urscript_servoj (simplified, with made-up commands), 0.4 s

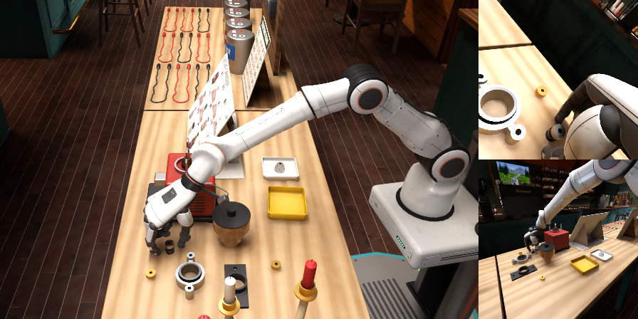R joints 4 45 76 16 29 -43, 838 5 803, 0 0 -100, 98 22 0, 29, tips 22 32 177, 22 101 178, 9 62 102, -14 58 90, -31 56 80. Torso joints 429. Base. Camera 884 919 1780, -20 -78 -60, -97 22 4
servoj([0.0688, 0.7883, 1.3182, 0.2854, 0.5061, -0.7450])
rq_move(201)
set_thumb([0.022, 0.032, 0.177])
set_index([0.022, 0.101, 0.178])
set_middle([0.009, 0.062, 0.102])
set_ring([-0.014, 0.058, 0.090])
set_little([-0.031, 0.056, 0.080])
set_torso([0.429])
set_base([0.000, 0.000, 0.0000])

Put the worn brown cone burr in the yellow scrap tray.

servoj([0.0692, 0.7325, 1.2988, 0.2094, 0.5862, -0.7050])
rq_move(200)
set_thumb([0.022, 0.031, 0.177])
set_middle([0.008, 0.062, 0.105])
set_ring([-0.014, 0.057, 0.093])
set_little([-0.030, 0.056, 0.084])
set_base([0.000, 0.000, 0.0001])
